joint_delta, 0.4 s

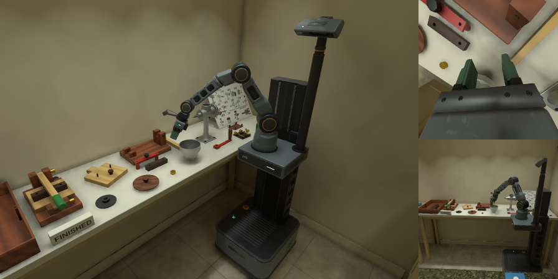R joints 48 26 104 11 25 -11, 426 -385 131, 34 -26 -90, -71 -70 -7, 50. Torso joints 512. Base. Camera 1231 642 745, -66 -61 -44, -69 73 2

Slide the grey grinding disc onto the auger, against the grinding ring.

R453559450362519657500 B500500500
